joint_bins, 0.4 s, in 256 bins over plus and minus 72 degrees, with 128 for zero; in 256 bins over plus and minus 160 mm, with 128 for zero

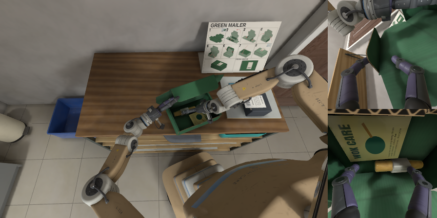R joints 98 5 -123 96 -49 -21 92, 457 -70 36, 42 13 -90, 2 99 15, 116, tips 0 -64 147, 0 68 146. L joints 56 38 -84 80 13 40 35, 483 56 205, 23 -96 15, 53 -1 -85, 49, tips 0 30 147, 0 -35 147. Torso joints 489. Base. Camera 194 235 810, 39 -17 -91, -39 -92 0

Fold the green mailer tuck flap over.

128 128 128 128 128 128 128 204 128 128 128 128 126 128 120 127 134 130 127 117 141 0 128 110 122 128 147 121 128 128 128 128
